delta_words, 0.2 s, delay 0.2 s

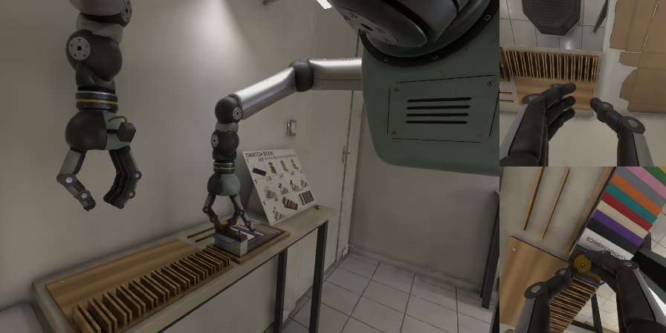R -65 262 677, 0 100 0, 100 0 -9, 14, tips 0 -16 144, 23 12 145, 0 16 147, -23 86 142. L -249 126 415, 1 100 0, -63 0 -78, 21, tips 0 20 144, 23 -19 147, 0 -19 147, -23 -18 146. Base. Camera 1166, 1 14 99, 100 -5 0

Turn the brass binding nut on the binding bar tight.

R left 1 away 1 cw 8 close 13t500523489i500485494m500481492r500503498 L right 0 open 1t500500500i500500500m500500500r500500500 B500500500
